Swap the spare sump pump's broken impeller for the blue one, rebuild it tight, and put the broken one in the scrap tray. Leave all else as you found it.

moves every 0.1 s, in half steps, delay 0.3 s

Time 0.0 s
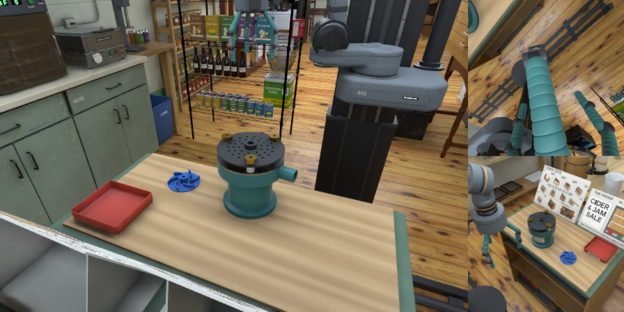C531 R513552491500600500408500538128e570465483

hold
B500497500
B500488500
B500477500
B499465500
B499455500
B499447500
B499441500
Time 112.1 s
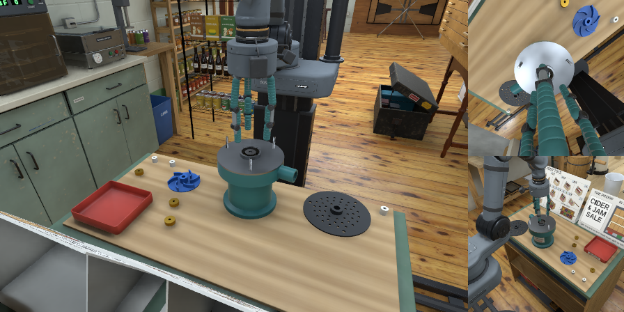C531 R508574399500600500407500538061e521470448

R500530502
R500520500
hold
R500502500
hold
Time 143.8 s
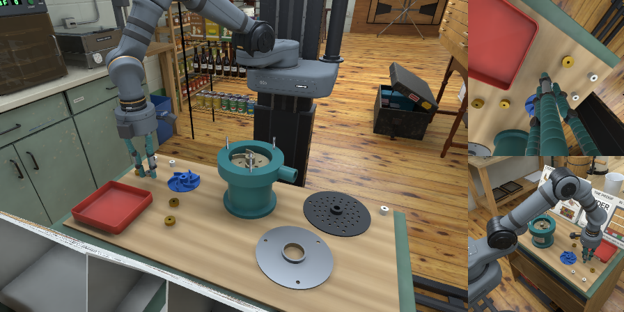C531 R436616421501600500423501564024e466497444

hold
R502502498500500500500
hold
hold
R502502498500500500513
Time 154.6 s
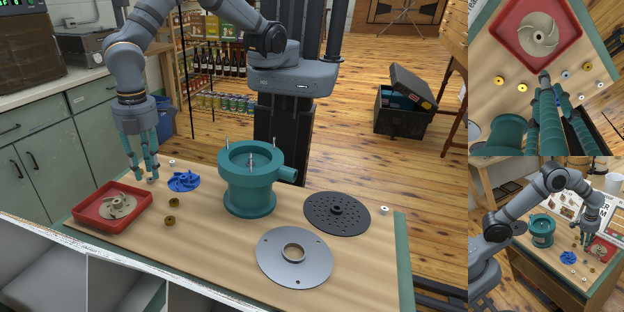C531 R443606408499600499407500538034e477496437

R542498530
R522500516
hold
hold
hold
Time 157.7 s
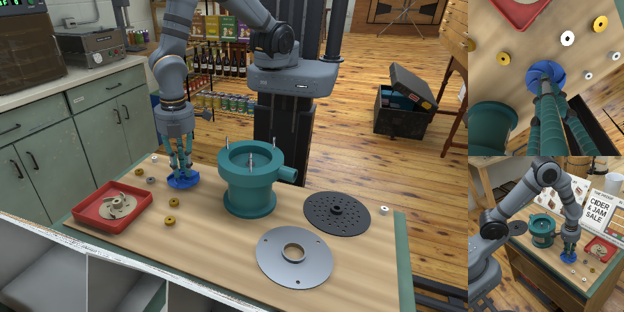C531 R460614421500600500407500538021e484491439

R531394485
R540378481
R555380475
R577396465
R602428453
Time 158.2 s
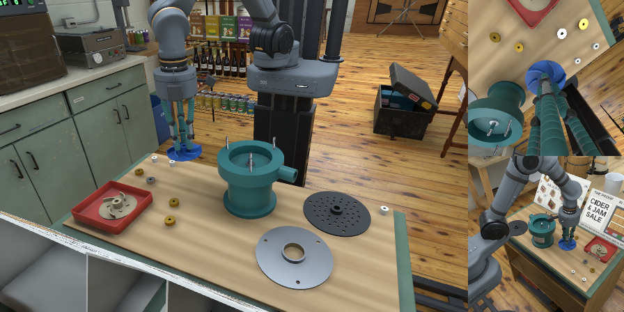C531 R464592419499600500407500538021e497477447

R619464444
R624490442
R617500445
R595506458
R564512473498500498500
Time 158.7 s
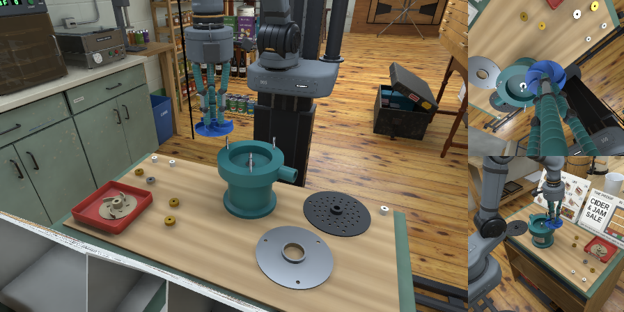C531 R490568407499600500407499538021e518469452

R533512485
R511508494
hold
hold
hold
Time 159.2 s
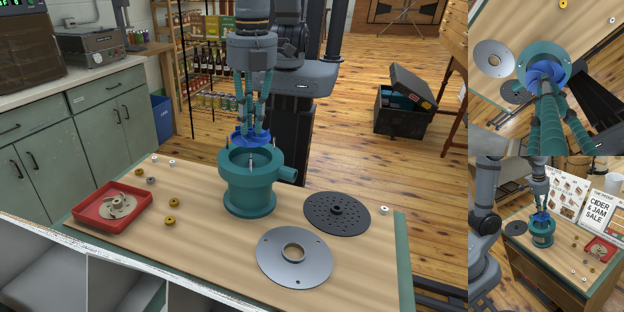C531 R508571399500600500407500538021e529470447

R498522502
R497542504
R500548502
R500540500
R500528500
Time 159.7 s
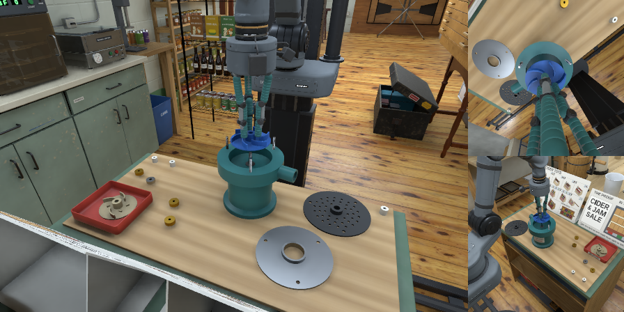C531 R508574399500600500407500538021e528470446

R500518502
R500508500
R500502500
hold
hold
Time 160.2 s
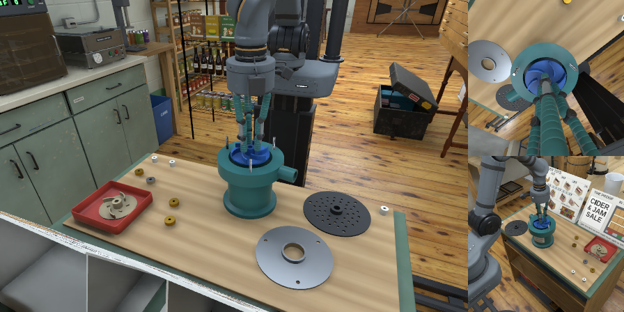C531 R508583399500600500407500538021e527472442

R500516500
R500532500
R500534500
R500524500
R500512500
hold
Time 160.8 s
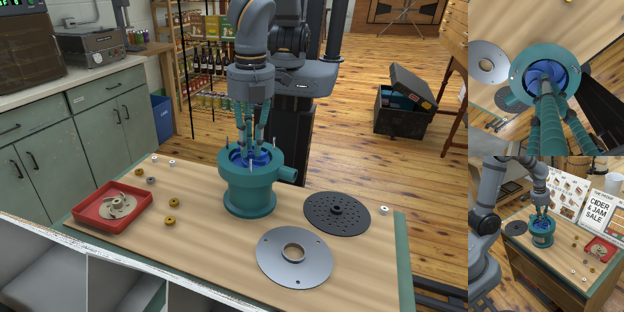C531 R508587399500600500407500538021e526473440

hold
R500502500500500500516
hold
hold
hold
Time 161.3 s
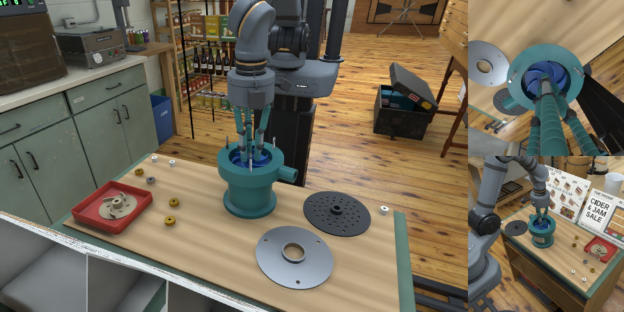C531 R508589399500600500407500538021e525474438

hold
R500504500
R500494500
R500474500
R494446501500508500500
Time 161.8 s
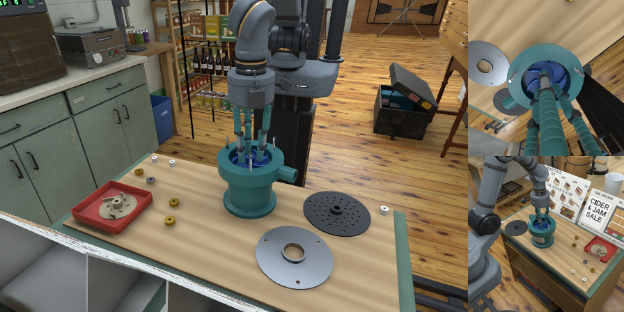C531 R508589399500600500407500538036e526474438

R485422505500520500500
R455426514500528500500
R408452527502530498500
R376482535502530498500
R363500539500532498500e428512504
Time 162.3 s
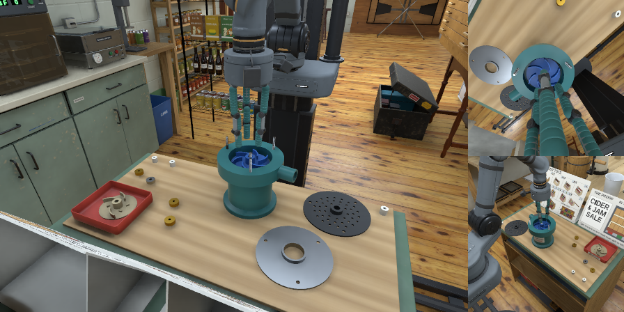C531 R506576400500600499411500546038e527471444

R367516540500532500500e425520499
R376536537500530502500
R382560534502530502500
R391580532500532502500
R399592529500532502500
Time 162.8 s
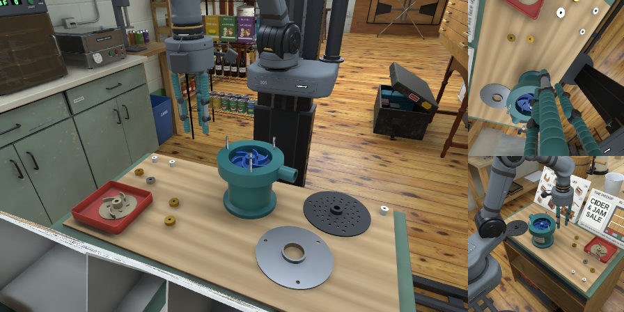C531 R473574410501600500428501570038e511472448

R404596528500532502500
R410598525500530502500
R421596523497530504500
R444582517497530504500
R472564507499532504500
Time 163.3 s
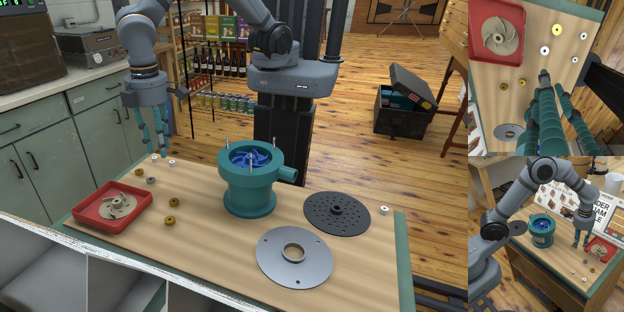C531 R446597418502600501451500587038e486485444

R492540501499524504500
R500518498
R502504500500502502500
hold
hold
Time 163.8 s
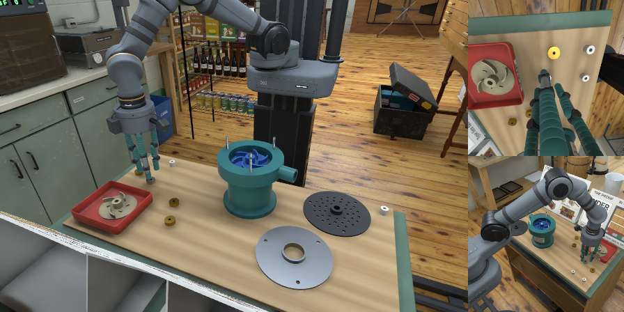C531 R436614421500600500474500597038e472499442

R500520498
R500540498
R500540498
R500528498
hold
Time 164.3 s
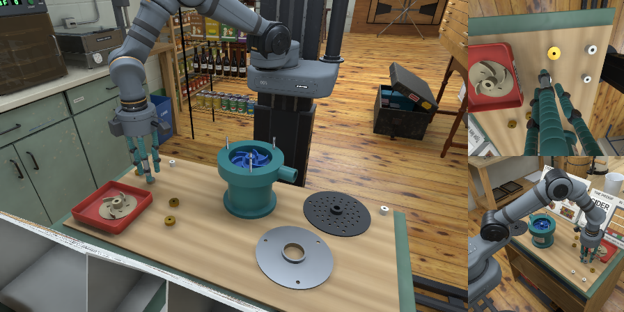C531 R436617421500600500474500597038e472500442

hold
R500500502
hold
hold
hold
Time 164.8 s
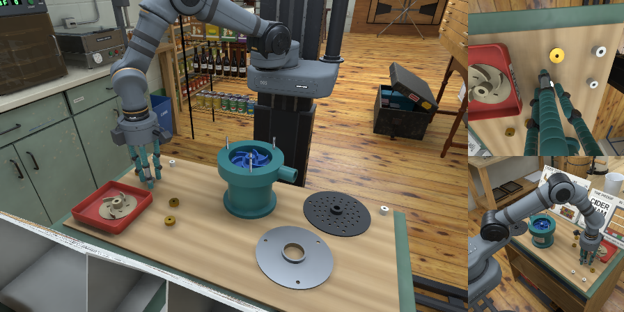C531 R436622421500600500474500597038e470504441

R500500500500500500480
hold
hold
hold
hold
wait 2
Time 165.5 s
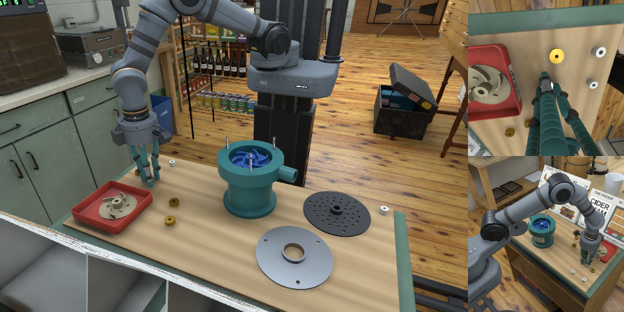C531 R436622421500600500474500597026e470505441

R500500498500500500490
R500494498
R502482500
R502460500500476500500
R504434499500434500500
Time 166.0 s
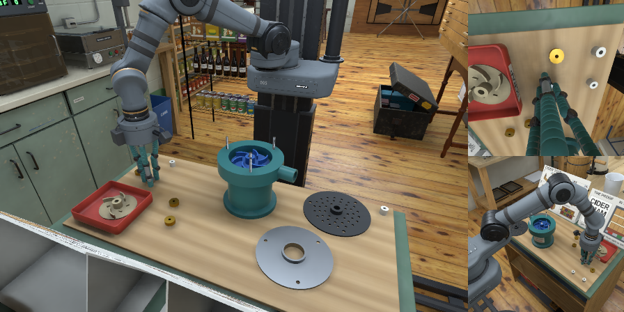C531 R436622421500600500474500597024e470505441

R519416495500402498500
R545408488500392498500
R566408481500390498500
R579414477502390498500
R583418476502392498500
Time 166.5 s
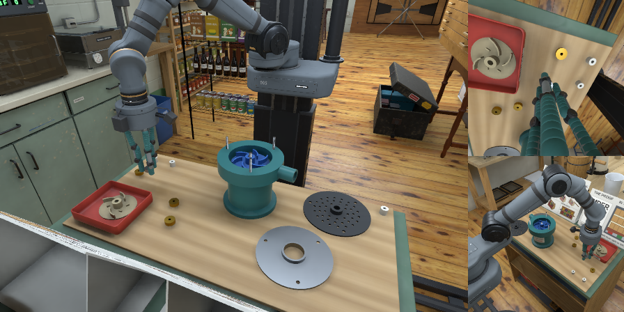C531 R437609420499600500437500577024e474495443

R586420474502392498500
R590422473502390498500
R594428474502390498500
R599442471500390498500
R607458468501390496500
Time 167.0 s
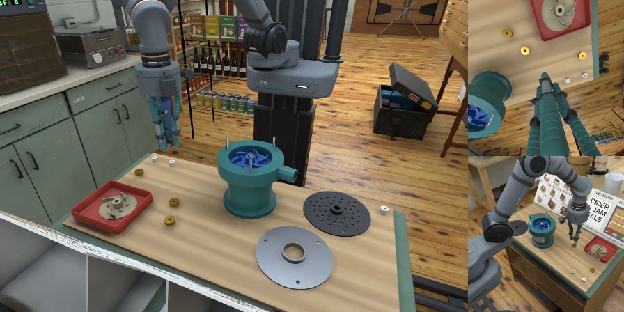C531 R455588415499600500400499497024e493477447

R613476467502390498500
R616490465502390498500e558492492
R609498466500392498500
R597502470500392498500
R573506478500392498500
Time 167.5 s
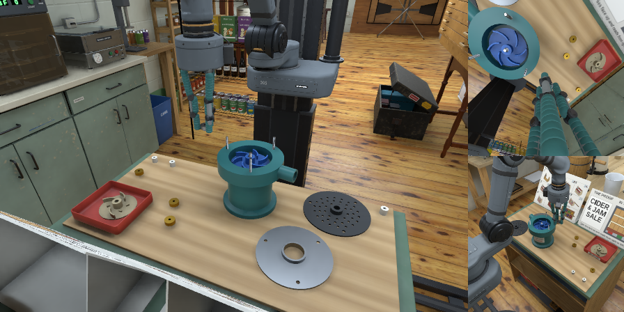C531 R484572406499600500460500408024e511470452

R547512488498392498500
R524512492498416498500
R509508497498460498500
R500502498500490500500
R498500502500500500500
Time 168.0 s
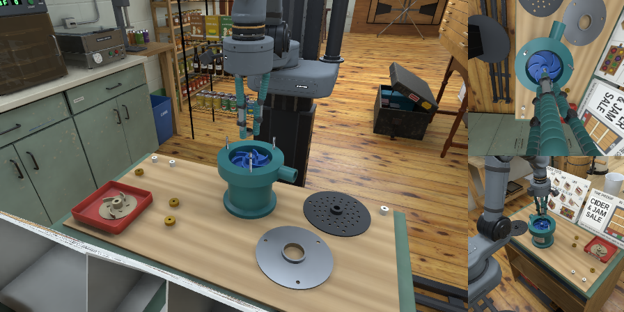C531 R507573399499600500557501418024e520470449

R500500500
hold
hold
R500522500
R500544502
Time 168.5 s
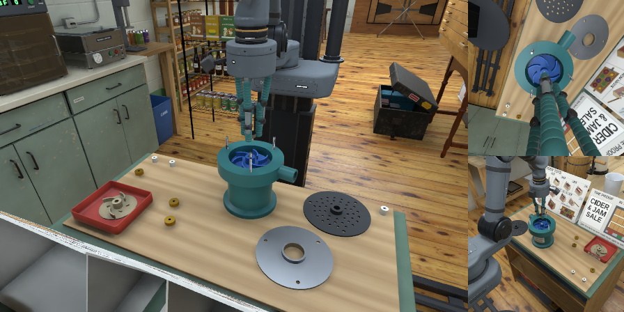C531 R508574399500600500571500429024e519470448

R500550500
R500542500
R500530500
R500520500
hold
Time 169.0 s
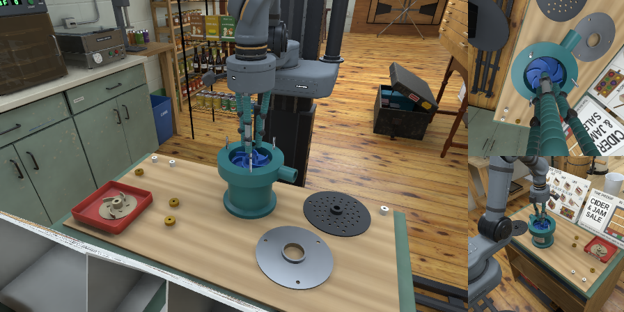C531 R508583399500600500571500429024e518472444

hold
hold
hold
R498502500500548500500
R498502500500596500500
R500502500500614500500
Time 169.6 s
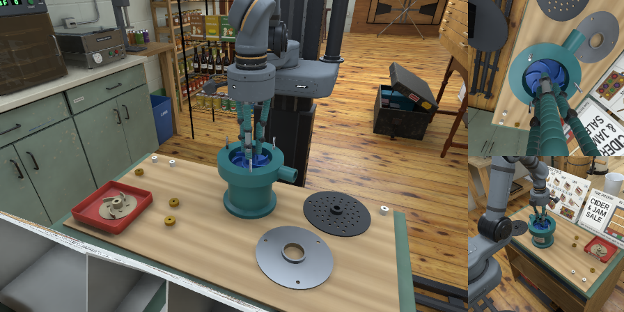C531 R508586399500600500571500429024e518473442

R500502500502616500500
R500502500502618500500
R500502500500616500500
R500502500500616500500
R500502500500616500500
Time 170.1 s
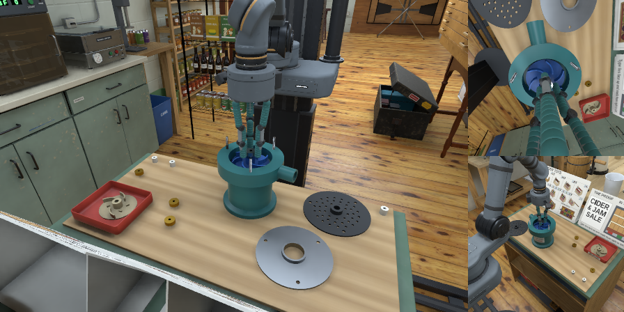C531 R508586399500600500490500401024e520473441

R500502500500616500500
R500502500500616498500e517504493
R500502500500616498500
R500502500500616500500
R500502500500616500500
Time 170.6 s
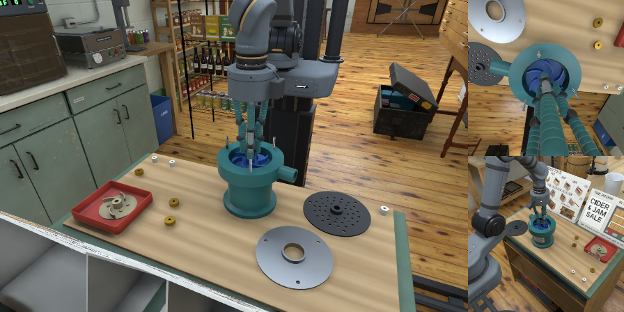C531 R508586399500600500407500463024e523473441

R500502498500616500500
R500502498500616500500
R500502498500616498500
R500502498500616498500
R500502498500616500500
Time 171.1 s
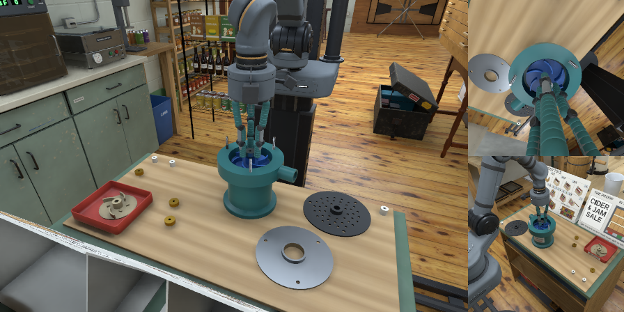C531 R508586399500600500417500556024e527474440

R500502498500616500500
R498502498500616500500
R498502498500616500500
R498502498500616500500
R498502500500616498500
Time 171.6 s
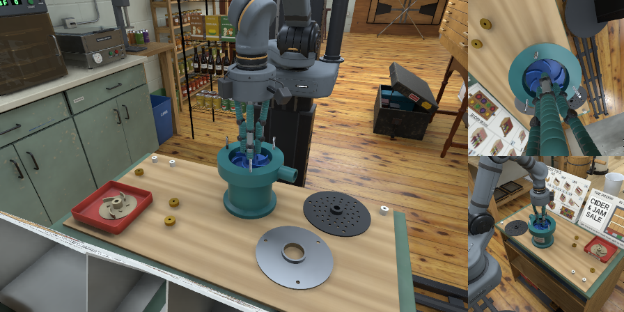C531 R508586399500600500522500598024e530475440

R498502500500616498500
R498502500500616500500
R498502500500616500500
R498502500500616500500
R498502500500608500500
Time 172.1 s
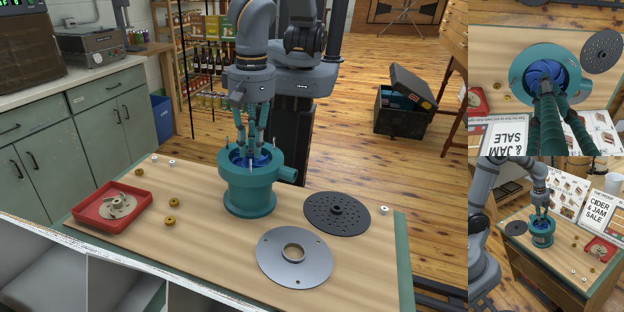C531 R508586399500600500596500527024e532476439

R498502500500568500500
R498502500500526500500
hold
hold
R498500500500494500510
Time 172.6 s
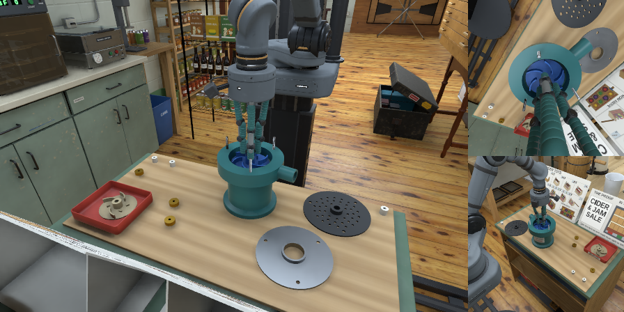C531 R508586399500600500584500446024e534478440

R498498502500484500509
R498498502500444500500
R502498500500404500500
R502500498500384500500
R500500498500380500500
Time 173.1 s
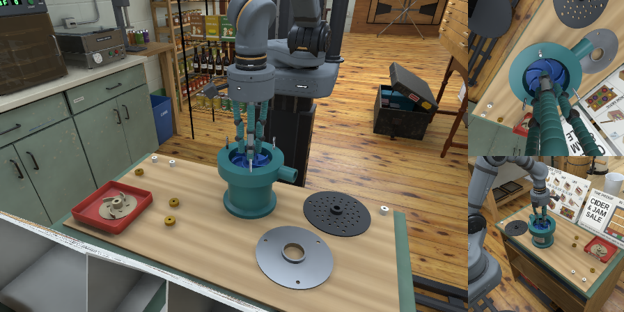C531 R508586399500600500588500453033e534478440

R500500500500380500500
R500500502500382500500
R500500502500382500500
R498500500500382498500
R500500500500380498500
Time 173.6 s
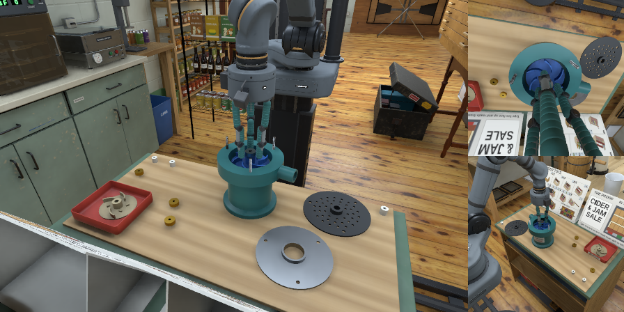C531 R508586399500600500583500556033e532476440

R500500500498382500500
R500500500498382500500
R500500498500380500500
R500500498500380500500
R500500500500382498500
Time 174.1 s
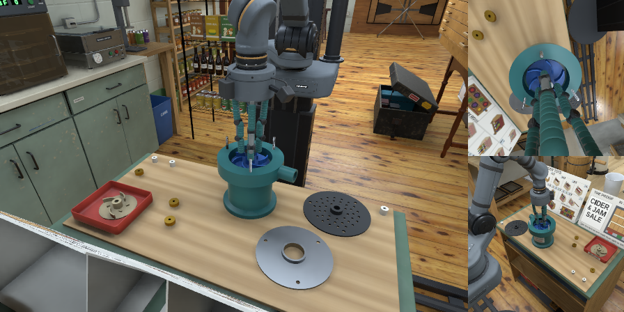C531 R508586399500600500487500599033e529474440

R500500502500382498500e492500499
R500502502500382500500
R502502498500382500500
R500500500500380500500
R498500500500380500500
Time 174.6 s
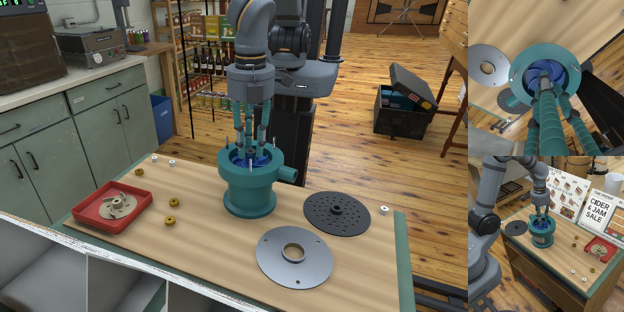C531 R508586399500600500405500532033e526474440

R500500500500382500500
R500500500500382500500
R500500500500390500500
R500500500500430500500
hold
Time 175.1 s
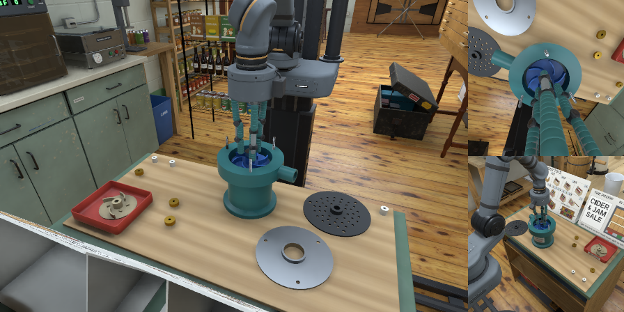C531 R508586399500600500429500429033e524473440

R500500500
hold
R500500500500502498484
R500500500500504498500
R500500500500514500500
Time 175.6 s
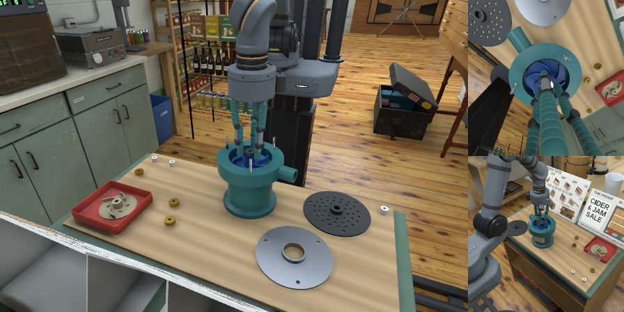C531 R508586399500600500464500407033e522473441

R500500500500554500500
R498500502500594500500
R498500502500614500500
R500500502502620500500
R500500502502620500490
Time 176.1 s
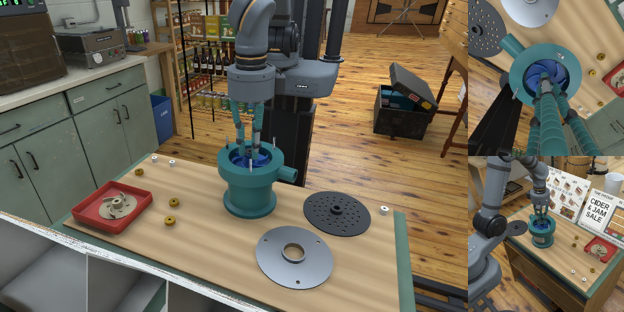C531 R508586399501600500440500420025e522473441

R500500502500618500500
R500500502500618500500
R500500502502620500500
R500500500500620500500
R500500500500620500500
